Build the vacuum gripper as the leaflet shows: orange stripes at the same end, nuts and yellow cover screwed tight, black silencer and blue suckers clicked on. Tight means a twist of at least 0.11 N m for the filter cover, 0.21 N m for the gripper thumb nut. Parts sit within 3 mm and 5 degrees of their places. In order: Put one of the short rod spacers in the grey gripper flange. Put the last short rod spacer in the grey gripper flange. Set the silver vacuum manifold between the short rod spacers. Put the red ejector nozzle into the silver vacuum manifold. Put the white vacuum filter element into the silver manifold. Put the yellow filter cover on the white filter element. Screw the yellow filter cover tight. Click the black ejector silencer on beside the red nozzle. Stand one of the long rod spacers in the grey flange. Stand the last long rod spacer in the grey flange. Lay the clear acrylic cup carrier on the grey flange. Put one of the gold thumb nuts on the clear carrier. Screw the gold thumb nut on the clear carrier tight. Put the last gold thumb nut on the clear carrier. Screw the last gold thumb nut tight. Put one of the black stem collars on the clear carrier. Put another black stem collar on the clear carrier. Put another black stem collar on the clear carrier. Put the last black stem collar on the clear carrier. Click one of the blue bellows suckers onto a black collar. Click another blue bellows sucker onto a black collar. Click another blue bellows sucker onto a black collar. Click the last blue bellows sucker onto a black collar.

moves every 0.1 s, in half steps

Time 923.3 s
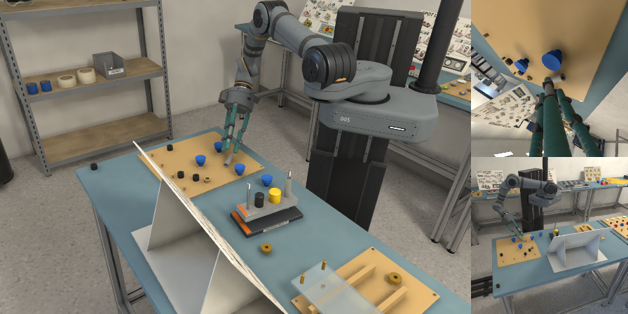C532 R499655513479570432520571567033e528555532

R501506499500502500500
R502514496500504500500
R503524494
R502528496
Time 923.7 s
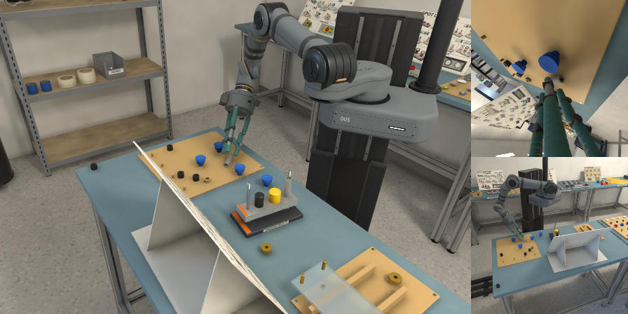C532 R500658512478570432521572567033e528557533

R500526500
R500518500500500500493
R500512500
R500506500
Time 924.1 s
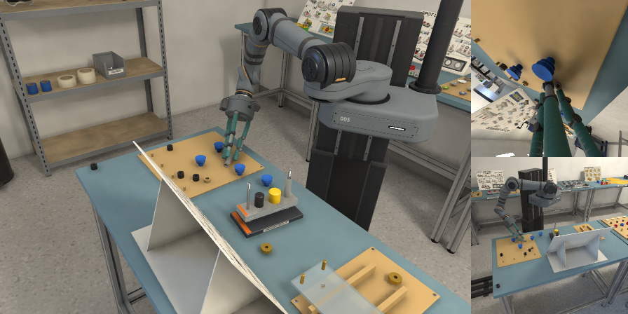C532 R500662512478570432521572566028e528560534

hold
R500504497500500500488
hold
hold
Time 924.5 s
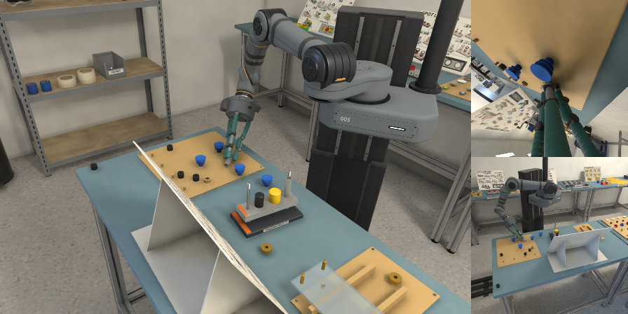C532 R500662512478569431521572566021e528561534

hold
hold
hold
R500502500500500500504
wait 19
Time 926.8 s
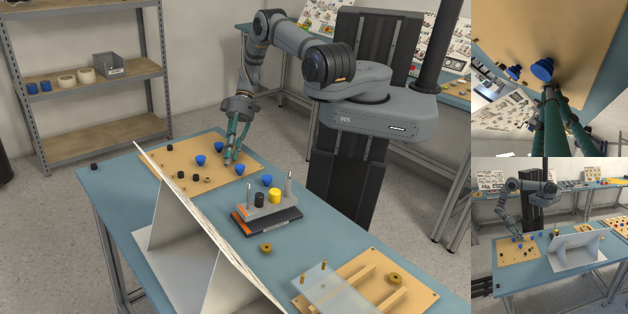C532 R500662512478569431521572566020e528561534

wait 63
R500492500
R500478500503500500500
R500458500511500500500
R500446497518498499500
